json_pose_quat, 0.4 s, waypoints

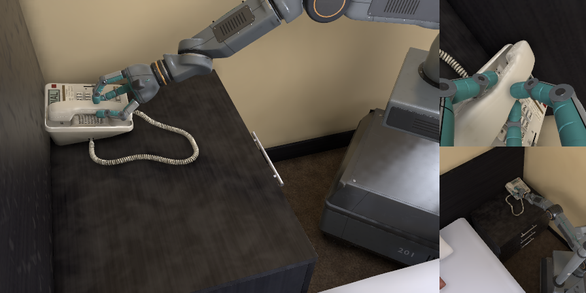R 780 548 219, 67 67 -31, 73 -52 45, 24, tips 0 -28 145, 4 3 139, -22 15 145. Camera 163 1121 815, 34 -65 -68, -89 -46 1
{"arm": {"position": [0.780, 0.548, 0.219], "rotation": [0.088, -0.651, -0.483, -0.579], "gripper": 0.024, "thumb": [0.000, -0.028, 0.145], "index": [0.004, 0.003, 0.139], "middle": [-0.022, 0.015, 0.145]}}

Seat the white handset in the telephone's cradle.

{"arm": {"position": [0.782, 0.549, 0.215], "rotation": [0.075, -0.653, -0.489, -0.573], "gripper": 0.009, "thumb": [-0.001, 0.004, 0.126], "index": [0.002, 0.002, 0.138], "middle": [0.007, -0.020, 0.116]}}
